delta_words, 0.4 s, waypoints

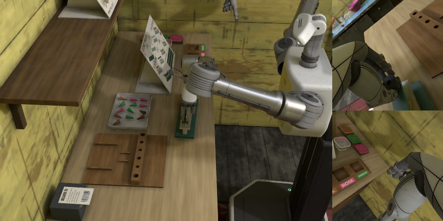R 342 857 1953, 0 100 0, -31 0 95, 104, tips 9 -10 133, 25 112 135, 7 113 135, -11 113 131. L 83 1068 1339, 0 100 0, 4 0 100, 26, tips 15 -29 134, 27 -71 136, 7 -71 135, -11 -47 60. Base. Camera 1189, 0 61 79, 100 0 0

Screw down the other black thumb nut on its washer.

R right 0 L up 12 away 2 ccw 1 open 4t500502500i500498500m500499500r500500500 B500500500
